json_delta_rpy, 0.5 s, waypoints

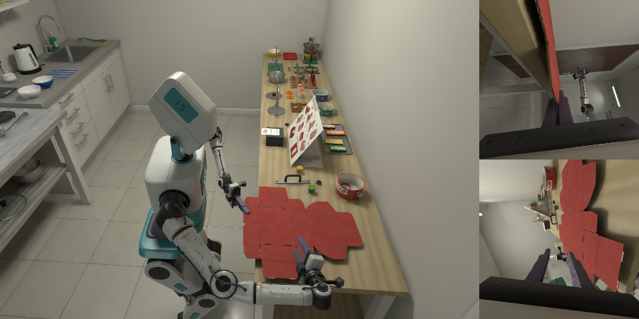R 523 -261 173, -10 95 -30, -27 -32 -91, 45. L 332 55 21, 46 -89 3, 5 5 100, 3. Base. Camera 302 -1015 1166, -1 80 -61, 100 0 0

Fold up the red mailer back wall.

{"right": {"position": {"x": -0.2, "y": 0.1, "z": 0.2}}, "left": {"position": {"x": -52.3, "y": 4.1, "z": 91.1}, "rotation": {"roll": -13.3, "pitch": 9.2, "yaw": -3.9}, "grip": 0.00}, "base": {"forward": 0.0, "left": -0.1, "turn_left": 0.0}}
